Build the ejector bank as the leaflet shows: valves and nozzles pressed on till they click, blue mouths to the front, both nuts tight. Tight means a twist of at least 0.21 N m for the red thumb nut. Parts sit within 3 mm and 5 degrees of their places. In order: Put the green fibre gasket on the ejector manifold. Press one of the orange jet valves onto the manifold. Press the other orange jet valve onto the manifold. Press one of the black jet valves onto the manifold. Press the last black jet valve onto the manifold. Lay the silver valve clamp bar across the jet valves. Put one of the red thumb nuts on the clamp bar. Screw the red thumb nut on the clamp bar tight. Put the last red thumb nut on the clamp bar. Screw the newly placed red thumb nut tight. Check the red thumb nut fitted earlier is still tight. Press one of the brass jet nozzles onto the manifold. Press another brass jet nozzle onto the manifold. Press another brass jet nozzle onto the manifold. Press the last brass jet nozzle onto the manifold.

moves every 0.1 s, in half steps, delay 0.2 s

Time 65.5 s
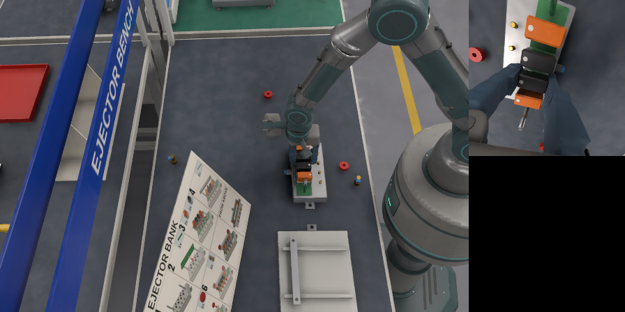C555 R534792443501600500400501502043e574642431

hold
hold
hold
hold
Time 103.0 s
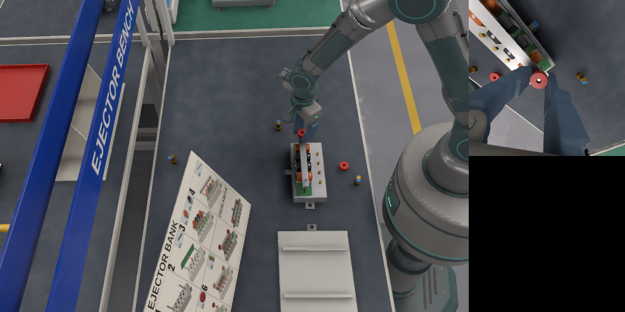C555 R539780462500600500463500593028e586636438

R506498498500550500514
R504498498500524500500
hold
hold
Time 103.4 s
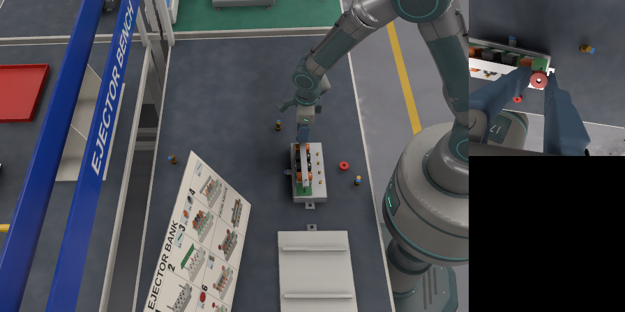C555 R540780462500600500514500599029e586635439

hold
hold
R498498502500480500500
R495498505500456500500
R490498503500424500500
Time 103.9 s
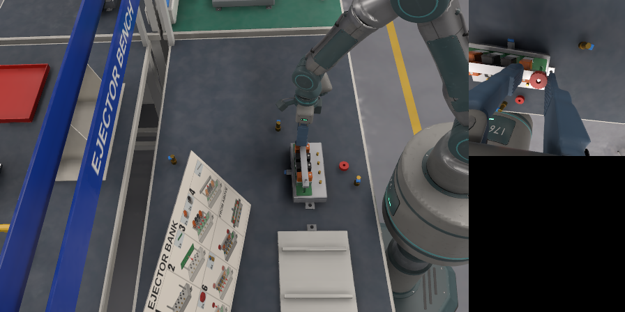C555 R540780462500600500513500599042e586636439

R486496498500398500500
R485496491502386500500
R486498486502384501500
R490498483500384500500
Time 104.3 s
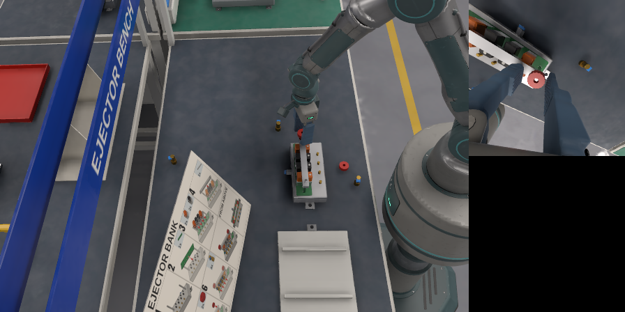C555 R537780463500600500452500588042e585637439

R494498481500386500500
R498498480500386500500
R502498480500384500500
R504498482500384500500
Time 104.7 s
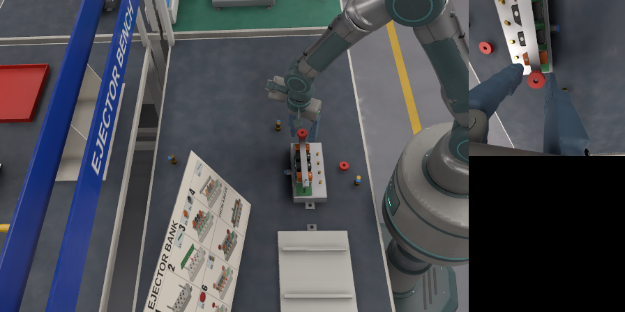C555 R535780459500600500402500520042e584637437

R509498481500384500500
R512496483500384500500
R516496486500384500500
R518498490500386500500
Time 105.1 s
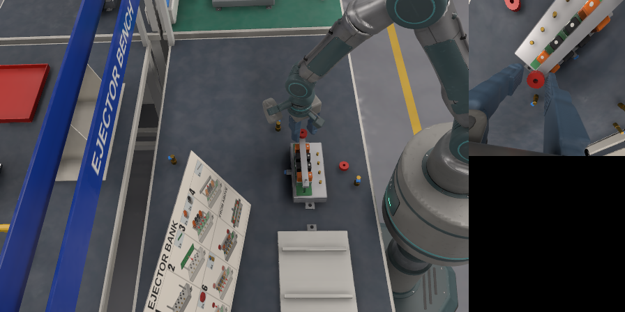C555 R536781455500600501423501436042e584636435

R519498493499386498500
R518498498499384498500
R520498502500384500500
R519498506500384500500
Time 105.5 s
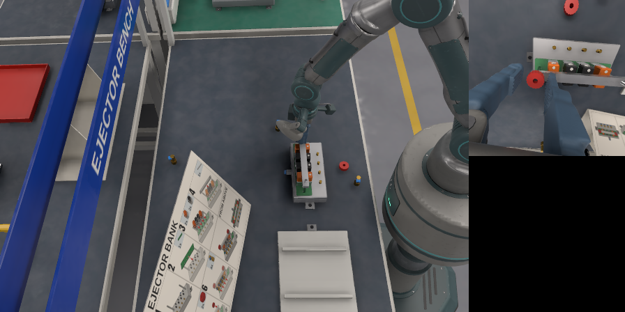C555 R540780454500600501499501400042e586634434

R518498510500384500500
R514498511501384498500
R512498514501384499500
R507498517500384500500
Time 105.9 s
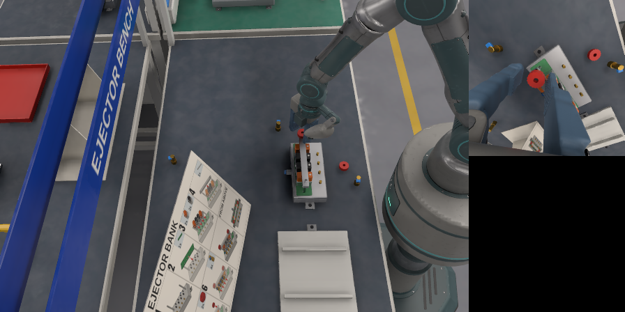C555 R543780455500600500577501436042e588634435

R502498516500390500500
R498498512502418498500
R498498506502450498476
R498496500500476500500
